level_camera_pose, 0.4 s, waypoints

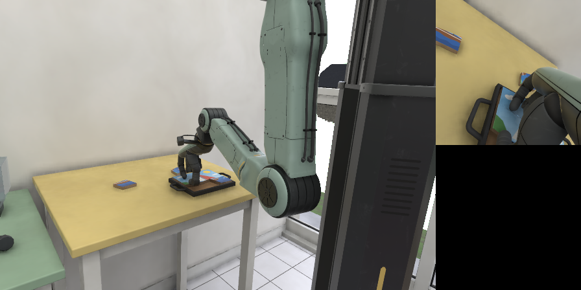R -83 357 922, 0 100 0, -48 0 88, 23, tips 22 27 129, 23 84 130, 8 54 75, -13 52 68. Camera 1138, 1 24 97, 100 -4 0
R479589481500600500452500588023t500500500i500500500m500500500r500500500

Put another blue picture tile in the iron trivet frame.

R479589481500600500452500588028t500497500i500504501m500500501
